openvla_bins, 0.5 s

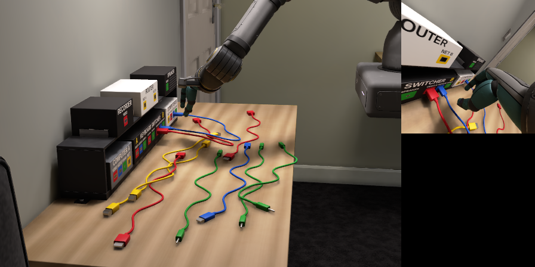R -40 -63 1367, -28 80 53, -24 -59 77, 13, tips 12 22 104, 12 58 105, 5 37 61. Base. Camera 1165, -1 -96 -28

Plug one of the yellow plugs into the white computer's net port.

137 125 140 148 118 59 40 128 128 128 128 128 128 128 127 129 128 128 128
